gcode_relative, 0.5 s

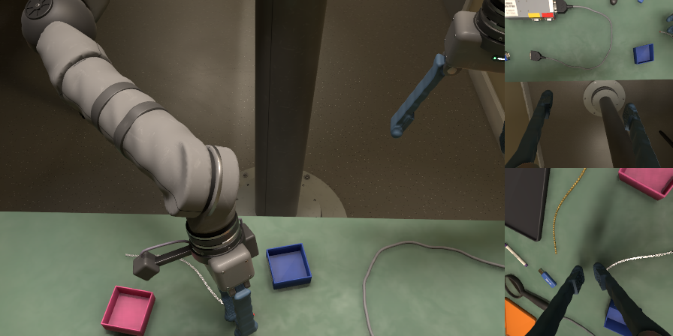R 632 76 35, 24 24 -94, -67 -66 -34, 18. L 391 298 241, 0 0 -100, 7 -100 0, 124. Camera 839 155 675, -59 -17 -79, -27 96 0

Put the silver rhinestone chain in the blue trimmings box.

T1 G91 G1 X-7.8 Y5.7 Z-6.6
